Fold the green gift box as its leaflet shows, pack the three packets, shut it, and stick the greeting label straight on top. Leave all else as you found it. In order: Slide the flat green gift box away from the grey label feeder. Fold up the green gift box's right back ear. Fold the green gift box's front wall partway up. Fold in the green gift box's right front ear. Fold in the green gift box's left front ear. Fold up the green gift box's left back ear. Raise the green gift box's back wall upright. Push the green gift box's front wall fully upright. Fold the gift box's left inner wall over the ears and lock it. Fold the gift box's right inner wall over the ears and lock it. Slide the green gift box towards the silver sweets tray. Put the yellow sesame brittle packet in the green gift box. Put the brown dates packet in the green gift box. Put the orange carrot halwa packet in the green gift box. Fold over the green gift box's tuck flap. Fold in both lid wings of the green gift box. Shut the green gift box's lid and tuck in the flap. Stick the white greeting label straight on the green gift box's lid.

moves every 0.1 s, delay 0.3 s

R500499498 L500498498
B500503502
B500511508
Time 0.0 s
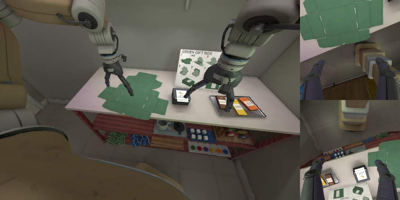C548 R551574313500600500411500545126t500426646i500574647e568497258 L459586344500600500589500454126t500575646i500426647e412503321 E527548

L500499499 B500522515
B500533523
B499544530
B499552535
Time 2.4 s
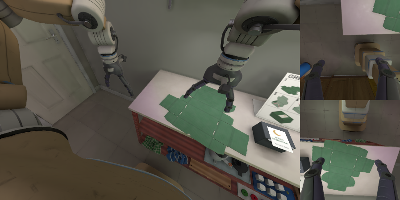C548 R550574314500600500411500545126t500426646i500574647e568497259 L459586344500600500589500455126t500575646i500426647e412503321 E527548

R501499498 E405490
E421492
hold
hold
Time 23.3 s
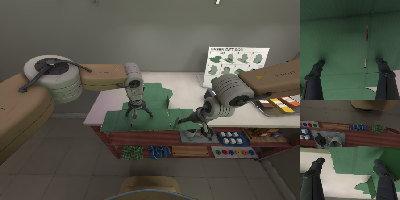C545 R550619326500594534400501498126t500426646i500571648e594523298 L481627342501599514400500502126t500576646i500425647e440538303 E500545

R476498479i500505498e472494504 Li500507502
R483502479e477496503
R487504480e481500503
R492503487i500503499e489501502
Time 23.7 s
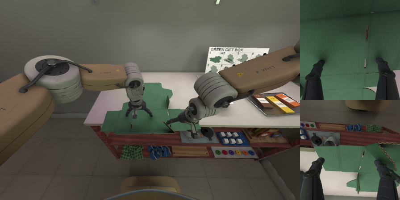C545 R537616320500594535400501498126t500426646i500573647e580520301 L481627342501599514400500502126t500576646i500425647e441538303 E500545

hold
Lt500495501
Li500508503
R500499499i500500501
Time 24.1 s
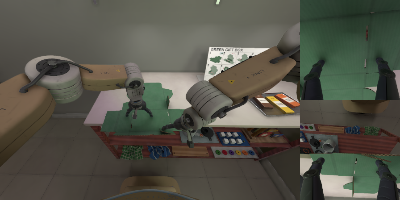C545 R534618315500594534400501498126t500426646i500576646e574520301 L482627342500599514400500502126t500576646i500425646e441538303 E500545

Ri500499501 Lt500495502
R497497503 L495504496t500494503i500508504
R490493515i500498501 L486493494
R485490528500498500500 L474485490500500501500i500509504
R483488538499493499500i500498500 L461482485502499500500t500499500
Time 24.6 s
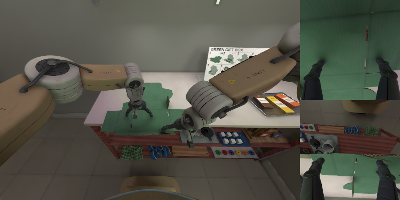C545 R534618315500594534400500498126t500425646i500577646e574520301 L482627342501599514400500502126t500576645i500425646e441538303 E500545

R484489543498487499500 L453486480504499499500t500503499i500497499e443485498
R487492541498484499500e497502501 L450493478505499499500t500504498i500494497e441491494
R484496536498482498500 L448498477505499499500t500504499e442498490
R474500525498481498500 L449499477505499499500t500502499i500496498e445501486
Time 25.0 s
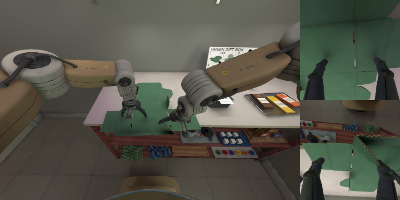C546 R528614327499595533400501492126t500425646i500574647e574520301 L470622337500599515400500502120t500570648i500433650e423533303 E500545

R463507514498481498500 L448501476505499499500e446503481
R455510507498481499500 L448500477505498499500e447502476
R457514502499484499500 L453502474504499498500e450503472
R473520500500490499500 L463505469503500497500e454509470
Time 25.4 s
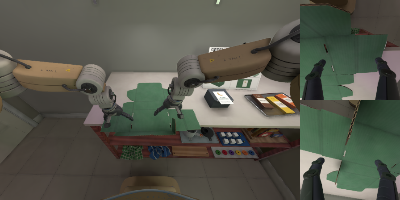C546 R519614341493596527406503466126t500425646i500573646e565522302 L449622328501597524400501500126t500574646i500427647e399532297 E500545

R489524499500495500500 L474509462503501495500e457514467
R498522499 L488513457501502493500
R501517499 L501515458500502492500
R501512499 L513513469500502493500
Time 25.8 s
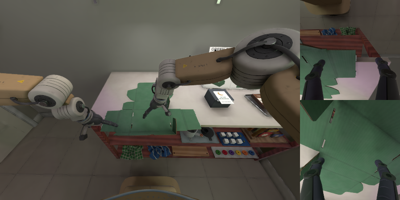C545 R505621342490597524414504449126t500425646i500574646e554528302 L432623317505595530400506500126t500574646i500426647e379535284 E500545

R501510498 L519508484500501498500
R501510498 L519501504501498506500
L514494519502496511500
Ri500497502 L509490525502496512500
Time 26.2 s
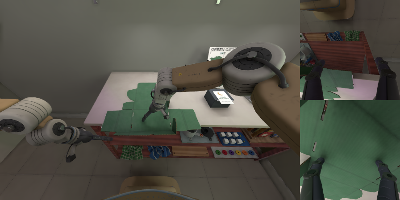C545 R504627343488597523415502448126t500425646i500575645e555532303 L433629303516594531401516502126t500574646i500426647e374541280 E500545

L506488526501497509500
Rt500501501i500496503 L505487527501498505500
L507486528
Ri500495503 L514486529
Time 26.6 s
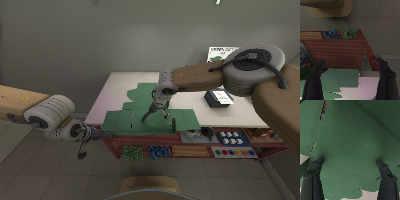C545 R504627343487597523415501448126t500425645i500576645e554532303 L437627310501594533400502498126t500574646i500426647e391536294 E500545

L522486525e523486509
Ri500494502 L531485518e533479511
Ri500494502 L537486509i500499499e538481511
L537489496i500498499e538487509
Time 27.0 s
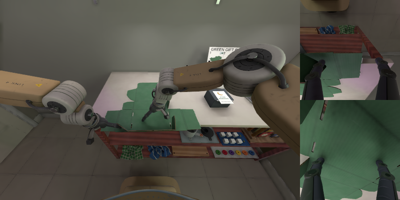C545 R504627343487597523415500448126t500425646i500576646e555532303 L441622322498594533400499497126t500574646i500427647e398531297 E500545

Rt500502501i500493503 L534492486i500497499e536486506
L527495481i500496498e533486503
L520499479i500496498
Ri500492503 L515503480i500496498
